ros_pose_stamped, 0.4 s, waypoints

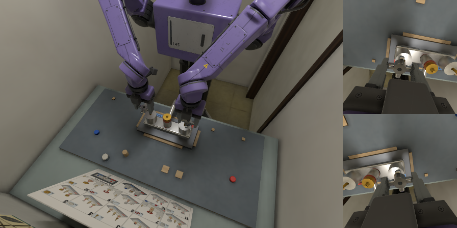R 459 -72 164, 0 0 -100, 2 -100 0, 53. L 453 118 164, 0 0 -100, 2 -100 0, 53. Base. Camera 798 199 744, -50 -22 -83, -38 92 -2
right_pose: {position: {x: 0.4586, y: -0.0719, z: 0.1637}, orientation: {x: 1.000, y: 0.010, z: 0.002, w: 0.001}}
right_gripper: {position: 0.0532}
left_pose: {position: {x: 0.4535, y: 0.1176, z: 0.1641}, orientation: {x: -1.000, y: -0.010, z: -0.001, w: 0.002}}
left_gripper: {position: 0.0532}
base: {forward: 0.0000, left: 0.0000, turn_left: 0.000}

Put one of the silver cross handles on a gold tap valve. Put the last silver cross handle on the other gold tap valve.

right_pose: {position: {x: 0.4444, y: -0.0583, z: 0.1637}, orientation: {x: 1.000, y: 0.010, z: -0.001, w: -0.002}}
right_gripper: {position: 0.0467}
left_pose: {position: {x: 0.4406, y: 0.1015, z: 0.1641}, orientation: {x: -1.000, y: -0.013, z: 0.000, w: 0.001}}
left_gripper: {position: 0.0468}
base: {forward: -0.0001, left: 0.0000, turn_left: 0.000}
